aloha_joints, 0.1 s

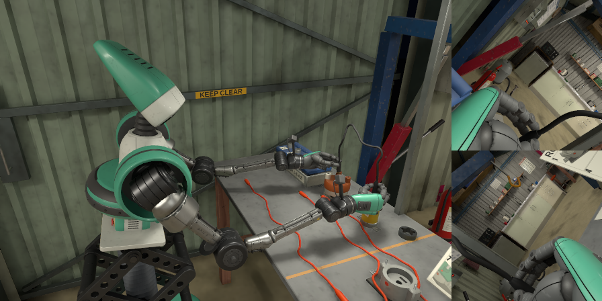R joints 43 5 0 73 13 -16 82, 781 -224 157, 79 61 1, 61 -79 0, 10, tips 15 32 124, 25 57 125, 6 57 125, -10 43 56, -22 42 51. L joints 54 -1 -27 63 -10 -21 114, 781 -19 156, 60 -79 -10, -79 -61 1, 8, tips 15 -33 124, 25 -54 126, 6 -59 126, -10 -43 56, -22 -42 51. Torso joints 208. Base. Camera 31 -903 673, 28 88 -39, 95 -31 -3
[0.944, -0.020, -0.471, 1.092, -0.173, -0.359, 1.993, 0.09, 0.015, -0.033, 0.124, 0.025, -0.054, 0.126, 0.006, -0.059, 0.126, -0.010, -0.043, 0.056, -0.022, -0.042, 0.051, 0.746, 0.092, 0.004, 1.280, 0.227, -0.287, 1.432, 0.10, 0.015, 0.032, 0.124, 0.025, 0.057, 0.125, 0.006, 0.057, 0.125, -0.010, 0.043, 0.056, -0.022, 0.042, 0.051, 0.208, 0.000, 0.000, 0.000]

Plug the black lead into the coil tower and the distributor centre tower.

[0.949, -0.023, -0.469, 1.070, -0.174, -0.347, 1.992, 0.00, 0.019, -0.068, 0.107, 0.020, -0.036, 0.117, 0.005, -0.040, 0.116, -0.010, -0.043, 0.055, -0.021, -0.041, 0.051, 0.747, 0.092, 0.001, 1.264, 0.229, -0.281, 1.431, 0.00, 0.018, 0.065, 0.109, 0.020, 0.039, 0.116, 0.005, 0.041, 0.117, -0.010, 0.043, 0.056, -0.021, 0.042, 0.051, 0.208, 0.000, 0.000, 0.000]
